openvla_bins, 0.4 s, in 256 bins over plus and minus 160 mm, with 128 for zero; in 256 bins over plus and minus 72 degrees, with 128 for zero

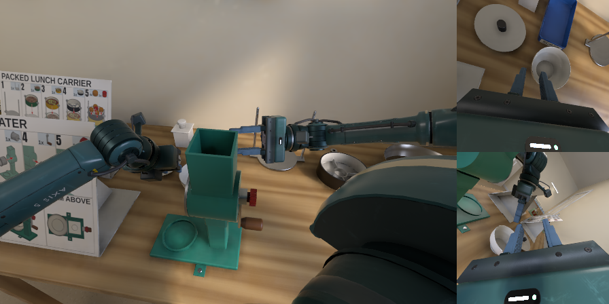R 15 -26 489, -99 6 -9, -4 -96 -28, 40. L -150 44 528, 15 28 95, 99 -8 -14, 28. Base. Head -36 39. Camera 471, 0 -78 -63

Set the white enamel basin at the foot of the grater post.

128 128 128 128 128 128 92 132 136 157 129 128 128 65 128 128 128 128 128
